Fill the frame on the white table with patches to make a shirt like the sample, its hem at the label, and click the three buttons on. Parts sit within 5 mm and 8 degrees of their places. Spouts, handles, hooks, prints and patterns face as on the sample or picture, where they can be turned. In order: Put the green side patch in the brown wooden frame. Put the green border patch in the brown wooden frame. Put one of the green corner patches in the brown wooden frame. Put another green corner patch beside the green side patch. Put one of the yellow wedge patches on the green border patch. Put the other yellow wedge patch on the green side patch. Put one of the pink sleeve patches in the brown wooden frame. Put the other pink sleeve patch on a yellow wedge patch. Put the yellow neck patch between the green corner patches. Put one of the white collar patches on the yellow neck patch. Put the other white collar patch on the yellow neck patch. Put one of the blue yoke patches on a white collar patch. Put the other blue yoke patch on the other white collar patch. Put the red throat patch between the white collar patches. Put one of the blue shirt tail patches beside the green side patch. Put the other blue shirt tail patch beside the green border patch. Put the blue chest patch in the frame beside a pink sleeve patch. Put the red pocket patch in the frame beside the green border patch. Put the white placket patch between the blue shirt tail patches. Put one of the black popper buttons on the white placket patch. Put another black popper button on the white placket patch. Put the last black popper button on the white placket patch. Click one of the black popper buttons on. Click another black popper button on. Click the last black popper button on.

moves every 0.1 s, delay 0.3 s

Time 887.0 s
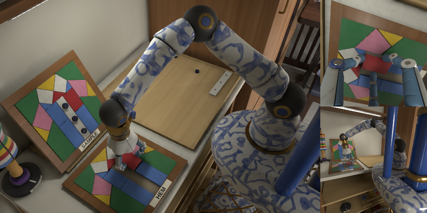C547 R473699381504599512568506427048t500469646i527516646m471516646e528601420

R500503500501499501500
R500506500
R500506500500499500500
R500504501
R500502501
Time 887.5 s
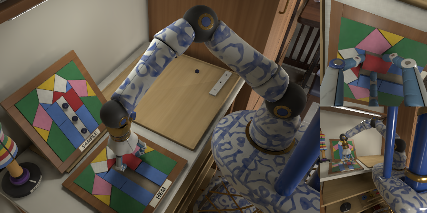C547 R473701381503599513568507427048t500469646i528516646m471516646e527601419

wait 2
Rt500502499i496499499m506497498
Rt500501500i498500500m502499500
Rt500499500i501500500m499500500
R500500500t500499500i501501500m499501500
Rt500498500i502501500m499501500
Rt500497500i502502500m498501500
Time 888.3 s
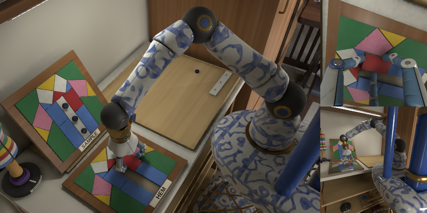C547 R473702382503599513569507428049t500468646i528516646m471517646e527602419

Rt500497500i503502500m498502500
Ri504502500m499501500
Ri503502500
hold
Ri500501500
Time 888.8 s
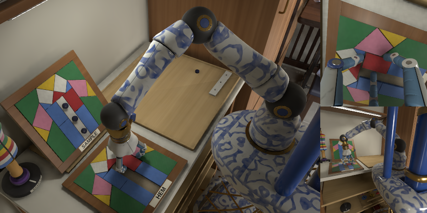C547 R473702382503599513569507428057t500464646i532518646m468518646e527602419

R502500502i499500500
R503500504
R502500504i500499500
R501500502
R501500501
hold
R500497500499500500500
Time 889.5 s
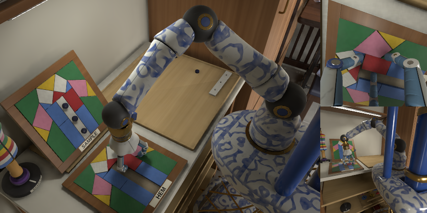C547 R474702383503599513568507427058t500464646i532519646m468519646e528601420

R499494499498500501500m501499499
R499493499496500501500
R500493500495500501500t500499500
R500495501496500501500t500498501i501501501m499501501
hold
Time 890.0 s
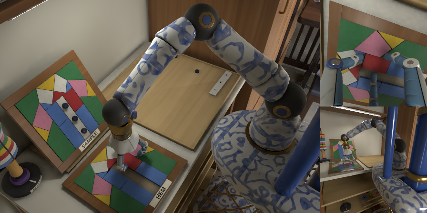C547 R474700382502600509568505427057t500464646i532518646m468518646e529600422

R500500500
Rt500499500
R501499501t500497500i502501500m498501500
R505495504500502500500t500492500i507504500m493504500
R510491509500506500500t500492500
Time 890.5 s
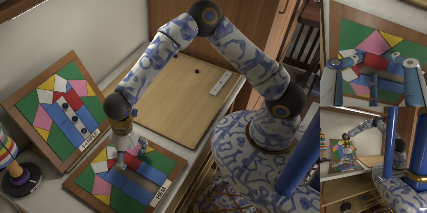C547 R474699383502600506568503427061t500462647i533519647m467519646e530599424

R519489519500511501500m494504500
R528491529500516501500m497502500
R537494537499521501500e538476516
R541497542499524501500e543475515
R544499545500525501500e544475509
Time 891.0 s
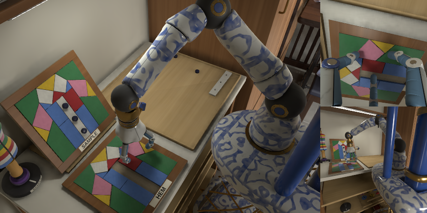C547 R482695391501600506556504417076t500454647i540523647m460523646e540592427

R545500545500526501500
R544500544499526500500
R544499545499525500500
R544499545500525500500
R544500544500526500500
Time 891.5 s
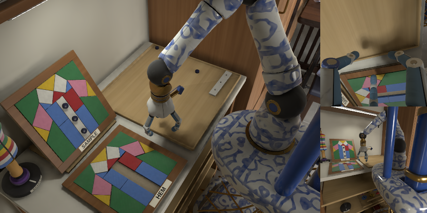C547 R505694415500600504511504401077t500453647i540523647m460523646e564578431

R544500544500525501500
R543499544500525501500
R544499544499525500500
R544500544499525500500
R543500545500526500500
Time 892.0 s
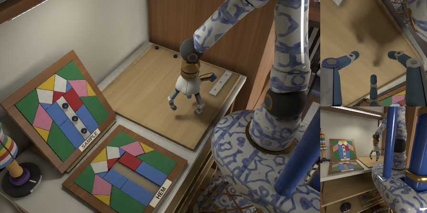C547 R530694440499600503463502407077t500453647i540523647m460523646e583571425

R543499544500525500500
R542500543500524499500
R540502540500523499500
R533507534500519500500e515508517
R526510527500515500500e513509520
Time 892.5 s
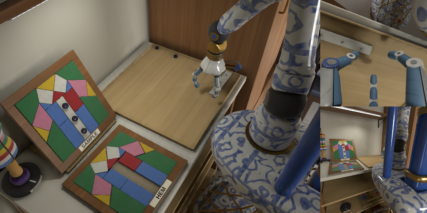C547 R554694464499600501424500435077t500453647i540523647m460523646e593571426

R516512518500510499500e507508517
R508512510501505499500
R503507504501502499500
R501502501
hold
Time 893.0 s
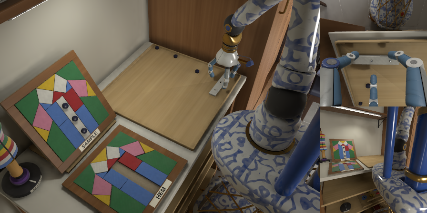C547 R566700477499600500410499456077t500453647i540523647m460523646e599575435

hold
R500506500t500503500i497499500m502499500
R500512500t500509500i493496500m507496500
R500511500t500512500i489494500m510494500
R500506499t500512500i489494500m510494500
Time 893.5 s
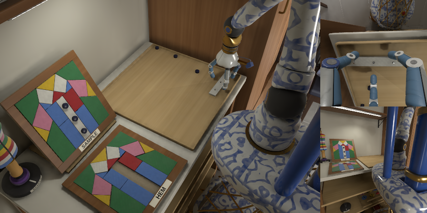C547 R566702477500600501410500456077t500454647i540523647m460523646e598576436

Rt500513500i489494500m510494500
Rt500506500i490494500m510494500
Rt500506500i495497500m504498500
Ri495497500m504498500
R500501501500500500500t500503499i497498499m503498499
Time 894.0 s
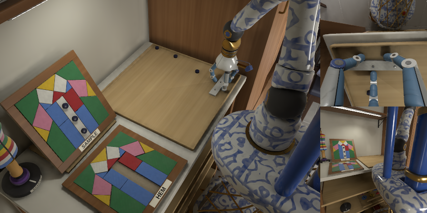C547 R566704477500600500410500456045t500471647i527516647m473515647e598577438

Rt500506497i493496497m507495497
Rt500507498i492496497m509494497
R500500500t500507498m509494497
R500492500m508494497
R499484498500501500500t500505498i495499499
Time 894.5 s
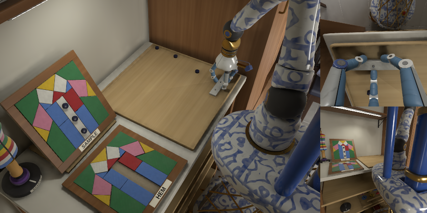C547 R566705477499600500410500456037t500475646i523512645m476515646e598577439

R491479488500505500500m509493496
R481479476500509500500i496500499
R471485464500514500500i495498498m508494497
R465493455499518500500
R462497451499520500500
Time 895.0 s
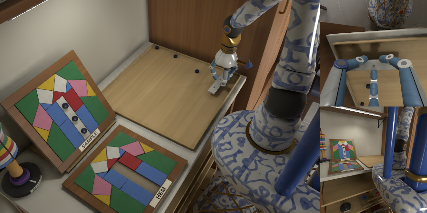C547 R562696472500600501407500463035t500476646i521511645m476515646e595572429

R461499450499520501500
R461500450499520501500
R461501450499521501500
R460501450499521501500
R460500450499520501500
